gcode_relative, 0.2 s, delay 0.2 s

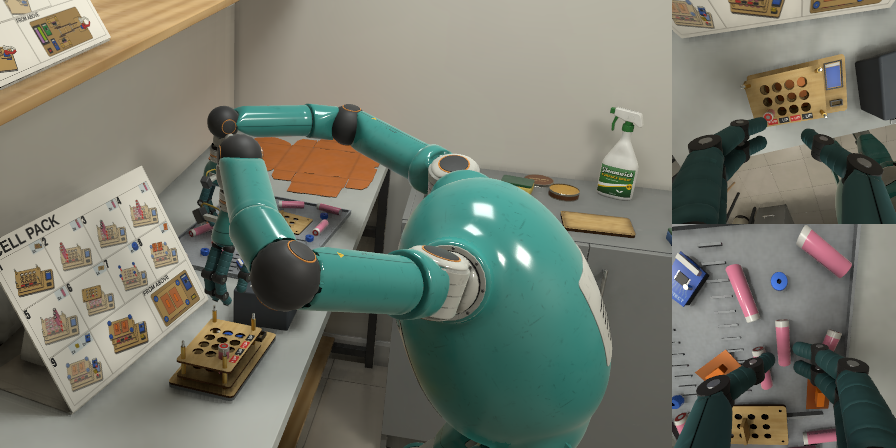R 604 -250 58, 1 1 -100, 99 -15 1, 19, tips 0 -18 146, 12 18 147, -12 18 147. L 417 243 167, 3 7 -100, -33 -94 -8, 37, tips 0 28 145, 12 -26 147, -12 -27 147. Base. Camera 28 1426 858, 17 -90 -41, -98 -21 6

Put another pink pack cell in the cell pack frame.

T1 G91 G1 X-0.4 Y0.8 Z-12.2 A0.0 B0.0 C0.0 S18.7
T2 G91 G1 X0.0 Y0.0 Z0.0 A0.0 B0.0 C0.0 S37.4
